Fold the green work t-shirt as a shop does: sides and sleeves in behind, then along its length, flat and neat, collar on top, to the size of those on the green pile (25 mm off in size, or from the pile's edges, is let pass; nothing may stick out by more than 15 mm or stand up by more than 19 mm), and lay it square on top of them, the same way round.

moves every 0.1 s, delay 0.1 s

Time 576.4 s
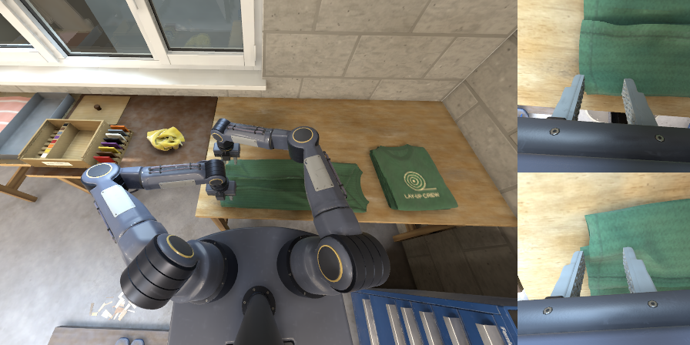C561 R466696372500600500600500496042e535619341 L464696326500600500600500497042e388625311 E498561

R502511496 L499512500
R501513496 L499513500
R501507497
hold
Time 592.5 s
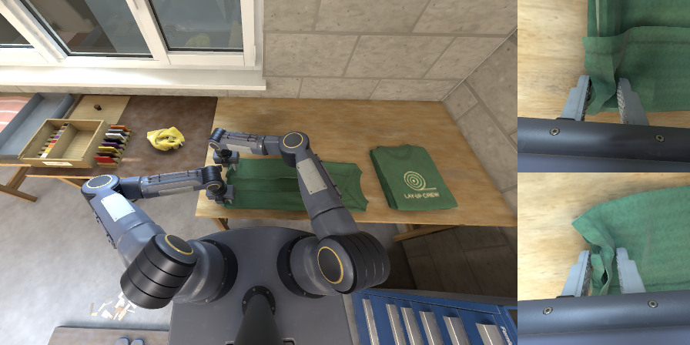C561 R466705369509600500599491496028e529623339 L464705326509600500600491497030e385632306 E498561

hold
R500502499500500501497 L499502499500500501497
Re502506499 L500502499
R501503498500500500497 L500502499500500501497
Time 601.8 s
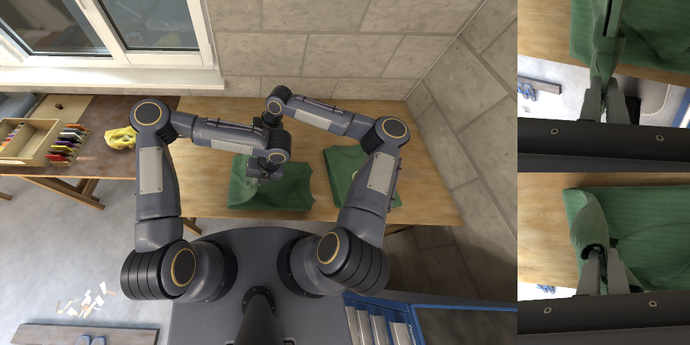C561 R500656368474597501597526497007e582602333 L497656325474596501596526497005e432588334 E498561

B498471501
B499483500
hold
hold
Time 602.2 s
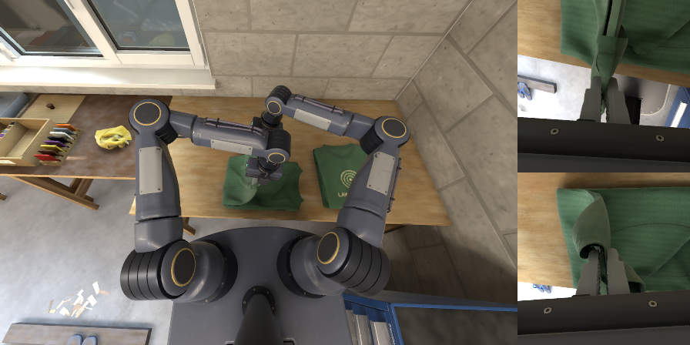C561 R500656368474597501597526497007e584602333 L497656325474596501596526497005e434588334 E498561

B500500500
hold
hold
hold
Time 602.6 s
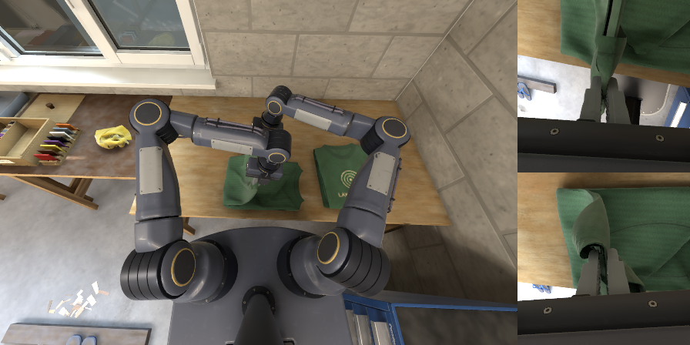C561 R501656368475597501597525497007e586602333 L497656325474597501597526497005e436588334 E498561

hold
hold
R506503499 L506503499500500501500
R512507499500500501500 L512507499
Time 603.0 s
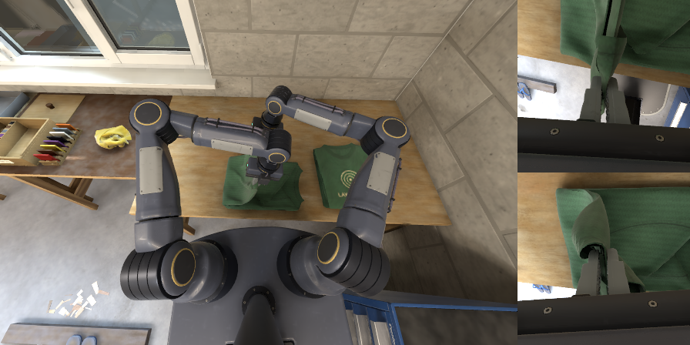C561 R501656368475597501597525497007e586602333 L497656325474597501597526497005e436588334 E498561

R516510498500501502500 L516510498500501501500
R517511498 L517511498501500502500
R519513498500500502500 L518513498e523511504
R520514499 L519515498500500501500e522515504
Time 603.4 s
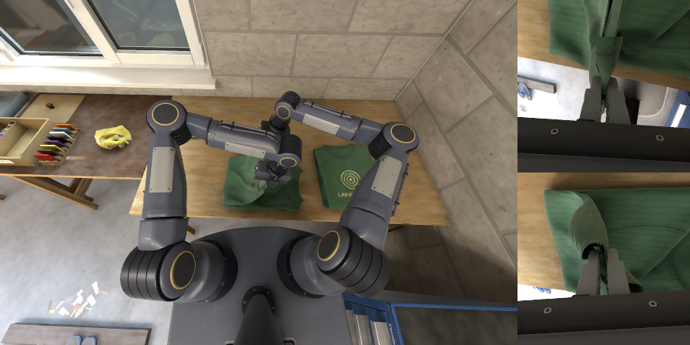C561 R507660367473596501596527496007e592604330 L504660325472596501596528497005e444590335 E498561

R519516499500500502500 L519516498500501501500
R519517498e517515489 L519517498500500502500
R519518498501500501500 L518519499
R518520499501500501500 L518520499501500501500
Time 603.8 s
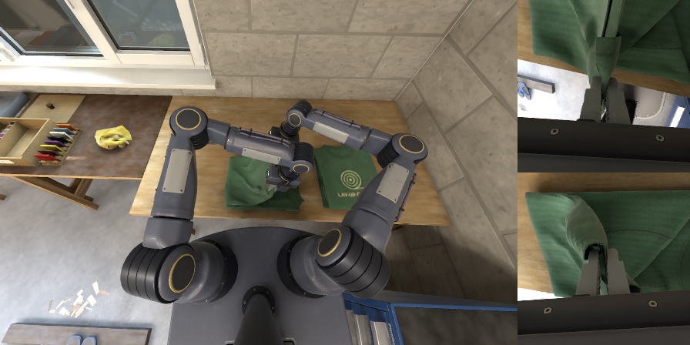C561 R517669367470595501595530496007e600610325 L513669324469595501595531497005e455596337 E498561

R517522499500500502500 L517522498
R516522499 L516522498500500501500e522517498
R515523499500500501500 L515523498500500502500e519519498
R514522499500500501500 L513522498e519516497
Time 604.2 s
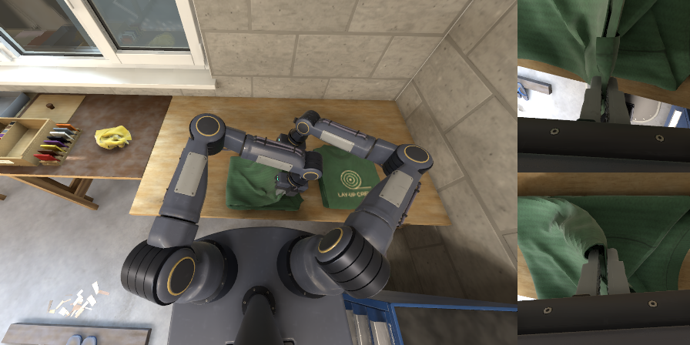C561 R524678367468595501595532496007e605615320 L521678324467594501594533497005e465602336 E498561

R512520499500500501500 L512521499e516513497
R510518499500500501500 L510518499500500501500e514514497
R509516499501500501500 L508516499
R507514499501500501500 L507515499501500501500
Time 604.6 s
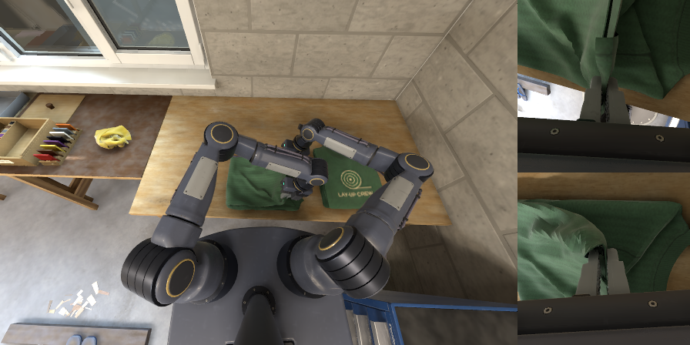C561 R529686367466594501594534496007e608621316 L526686324465594501594535497005e472608335 E498561

R506512499500500501500 L506512499501500501500
R505511499500500501500 L505511499500500501500
R504510499500500501500 L504510499500500501500
R503508499500500501500 L503508499
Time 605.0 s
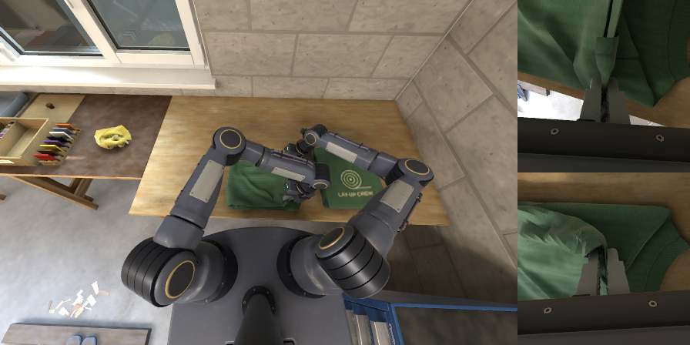C561 R533693367464593501593536497007e610624314 L529693324463593501593537497005e477612333 E498561

R502506499e501509496 L502507499500500501500
R501505499 L501505499
R501502499 L500502499
R500500499
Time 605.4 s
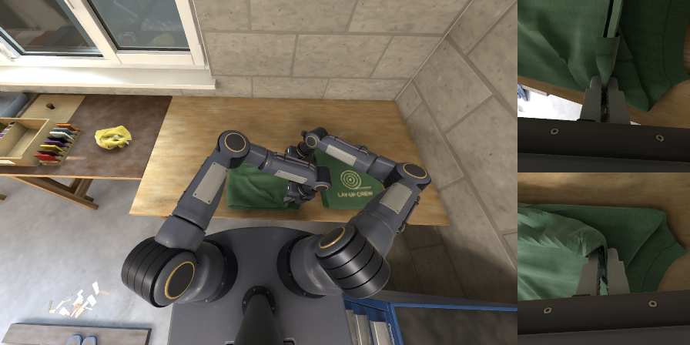C561 R534696367463593501593537497007e610628313 L530696324462593501593538497005e479614332 E498561

R499499499500500501500
R499499499
hold
hold
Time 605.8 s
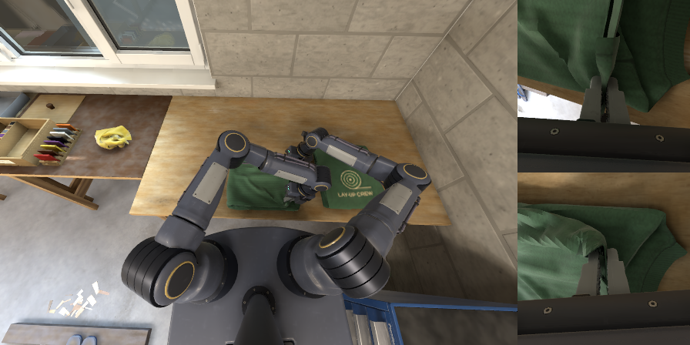C561 R534696367463593501593537497007e611628312 L530696324462593501593538497005e479614332 E498561

hold
hold
R498499499
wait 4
R500496500 L501497498
R502493500 L502494498500500501500
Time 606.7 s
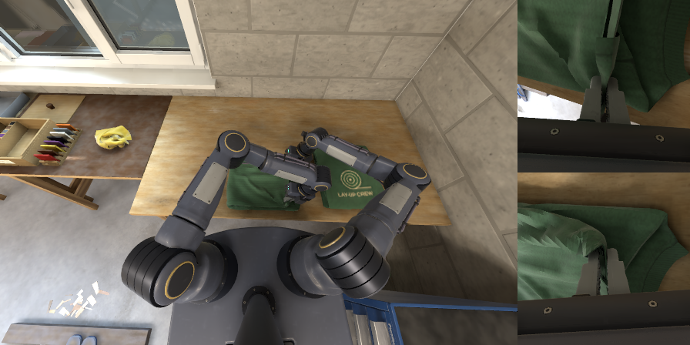C561 R534696367463593501593537497007e611628312 L530696324462593501593538497005e479614332 E498561

R503492500500500501500 L503492498e505500498
R504493500500500502500 L503492497e503502499
R503495501501500502500 L503495497500500501500e505500498
R503496500500500502500 L503497497
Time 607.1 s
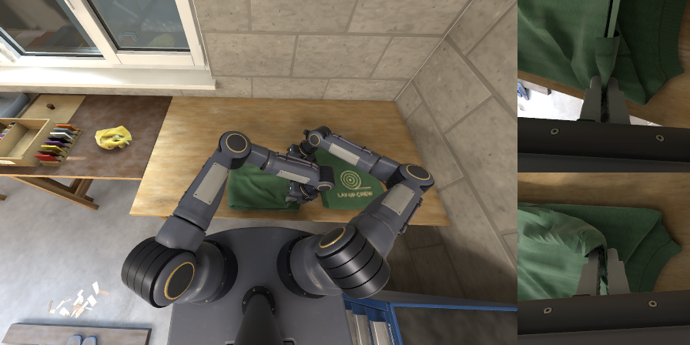C561 R535694367461592501592539497007e612627311 L532694323462592501592538497005e481613332 E498561

R504498501500500502500 L504498497500500501500
R505502501500500502500 L504503497500500501500
R504504501501500502500 L504505498
R503506501501500502500 L503506497501500501500
